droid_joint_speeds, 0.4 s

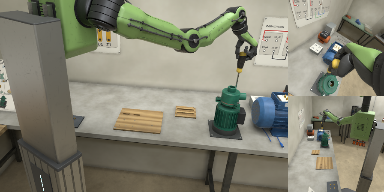R joints 60 25 49 -82 41, 695 -450 385, 7 18 -98, 55 -83 -11, 24, tips 15 27 124, 24 65 125, 6 67 125, -10 41 58. Torso joints 923. Base. Camera -530 -760 767, 72 52 -46, 60 -80 2

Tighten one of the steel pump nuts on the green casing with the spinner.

[-0.69, 0.09, 0.95, 0.17, 1.60, 0.91, 0.001, 0.011, -0.003, -0.001, -0.003, -0.001, 0.000, -0.003, -0.001, 0.000, 0.002, -0.003, 0.000, 0.000, 0.000, 0.000]
